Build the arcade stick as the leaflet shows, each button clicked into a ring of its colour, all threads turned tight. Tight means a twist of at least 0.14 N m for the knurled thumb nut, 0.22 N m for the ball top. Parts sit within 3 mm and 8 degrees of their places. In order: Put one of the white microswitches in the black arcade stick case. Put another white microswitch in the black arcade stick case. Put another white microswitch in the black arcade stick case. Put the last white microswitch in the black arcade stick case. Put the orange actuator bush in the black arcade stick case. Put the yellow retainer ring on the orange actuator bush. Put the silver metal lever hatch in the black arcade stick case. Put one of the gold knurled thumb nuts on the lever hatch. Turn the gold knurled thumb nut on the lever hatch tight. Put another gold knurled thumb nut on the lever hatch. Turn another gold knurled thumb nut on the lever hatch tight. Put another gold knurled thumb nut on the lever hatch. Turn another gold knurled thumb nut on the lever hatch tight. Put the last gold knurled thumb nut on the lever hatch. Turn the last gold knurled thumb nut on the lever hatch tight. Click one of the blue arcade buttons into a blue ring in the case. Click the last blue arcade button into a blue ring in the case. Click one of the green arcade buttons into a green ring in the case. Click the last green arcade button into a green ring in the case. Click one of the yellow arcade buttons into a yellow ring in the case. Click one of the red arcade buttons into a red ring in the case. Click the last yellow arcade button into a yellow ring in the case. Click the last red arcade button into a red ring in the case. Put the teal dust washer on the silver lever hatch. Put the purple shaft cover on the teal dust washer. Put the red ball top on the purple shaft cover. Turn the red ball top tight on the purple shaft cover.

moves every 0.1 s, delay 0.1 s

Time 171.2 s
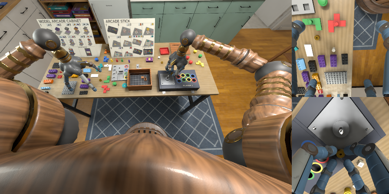C566 R558659379497600498477502597030t500475679i525500679m500525679r475500679e643585320 L400637346500600500570500428196t500610679i610500679m500390679r390500679e334581269

R499501501501452502500e504489499
R500501501501452502500
R500501501502452501500e504488499
R499502501502452501500
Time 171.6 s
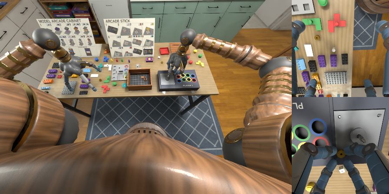C566 R558659379496600497418499557030t500475679i525500679m500525679r475500679e643581321 L400637346500600500570500428196t500610679i610500679m500390679r390500679e334581269

R499501501501452501500e503488500
R499502501501452502500
R499502502501452502500e504487499
R500501502501452501500
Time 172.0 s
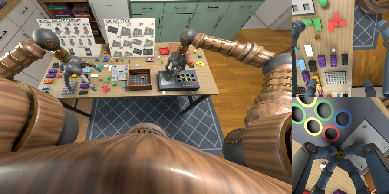C566 R558659379496600497401496488030t500475679i525500679m500525679r475500679e643578322 L400637346500600500570500428196t500610679i610500679m500390679r390500679e334581269

R499500501502452501500
R499502501502452502500e503492498
R500502501501452502500
R500501501501452501500e503489499
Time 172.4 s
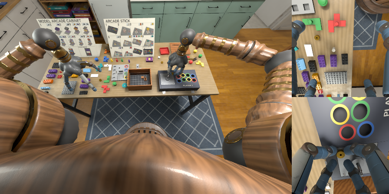C566 R558659379497600497428495431030t500475679i525500679m500525679r475500679e643576322 L400637346500600500570500428196t500610679i610500679m500390679r390500679e334581269

R499501501502452501500
R499503502502452502500e502492499
R499506501501452502500
R500508501501457501500r501500500
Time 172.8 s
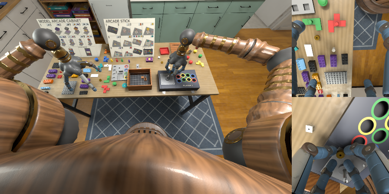C566 R558659379497600497502497400030t500475679i525500679m500525679r475500679e643573323 L400637346500600500570500428196t500610679i610500679m500390679r390500679e334581269

R499509501501474501500t500503499i495500498m500495498r506500498e503495498
R499508501t500502500i498500500m500498500r503500500e502498498
R499505501500500500500t500507500i493500500m500493500r507500500e503499497
R500503502500502500500t500503501i499500501m500499501r499500500
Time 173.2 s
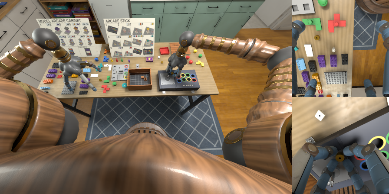C566 R558662379497600496534498406025t500477678i522500678m500522678r478500678e642573323 L400637346500600500570500428196t500610679i610500679m500390679r390500679e334581269

Rt500503499i495500498m500495498r506500498
Rt500504497i492500495m500492495r510500494
hold
Rt500502498i497500498m500495497r508500496
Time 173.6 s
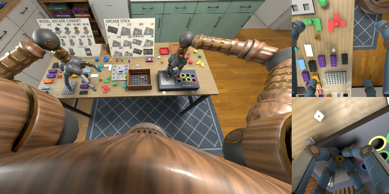C566 R558662379497600497532498405018t500481678i517500677m500519678r480500678e642573323 L400637346500600500570500428196t500610679i610500679m500390679r390500679e334581269

R500501501500502499500t500502498i496500498m500493496r509500495
R500501501500507499500t500503498i495500497m500492496r511500495
R500501502499515499500t500505497i493501496m500491495r512500494
R500500502499529499500r512500493
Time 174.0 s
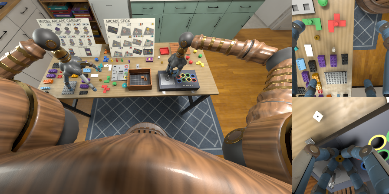C566 R558662378497600497525497403017t500482677i516499676m500518677r480500678e642574323 L400637346500600500570500428196t500610679i610500679m500390679r390500679e335581269

R500500502499542499500m499491495e504500496
R500501502499548499500
R500500502498549498500
R500500502498549498500i492500496e503504496
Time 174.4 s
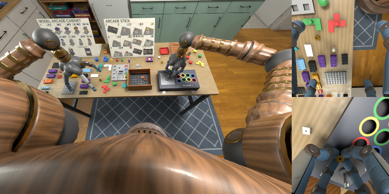C566 R558662378497600497464496407016t500482676i516500676m500518677r481500677e643577323 L400637346500600500570500428196t500610679i610500679m500390679r390500679e334581269

R500501503499549498500
R500500502499549498500m498490494r511499494e504504495
R500500503498548498500i491500495
R500501503498548499500r511499495e503504496
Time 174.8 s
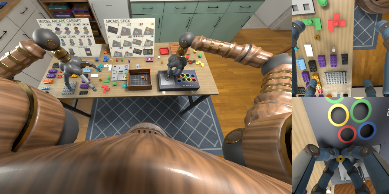C566 R558662378497600497411496455016t500483676i517500676m501519677r481500677e643581322 L400637346500600500570500428196t500610679i610500679m500390679r390500679e334581269

R500501503499549499500r510499495
R500500503499549498500i490500494
R501500503498549498500e502505496
R500501503498549498500t500503499
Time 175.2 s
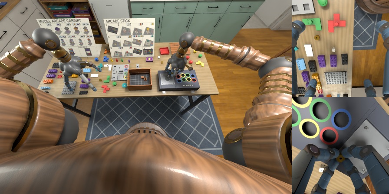C566 R558662378496600497402497517016t500483676i518500676m501519677r482500677e643584321 L400637346500600500570500428196t500610679i610500679m500390679r390500679e334581269

R501501503499549498500m497490495e503506495
R501500503499548498500i489501494r508501496
R501501503499548499500e502508495
R501501503498549499500m497491495
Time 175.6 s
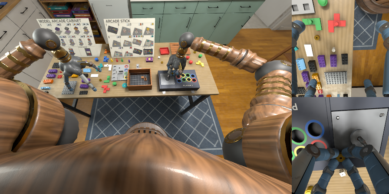C566 R558662378497600497438500578016t500482677i518499676m501518676r483499677e642588320 L400637346500600500570500428196t500610679i610500679m500390679r390500679e335581269

R501501502498549498500t501504497i488501493
R501501502499549498500t501505497m497492496e501509495
R501501503499549498500t501504497
R501501502499549498500t501505498
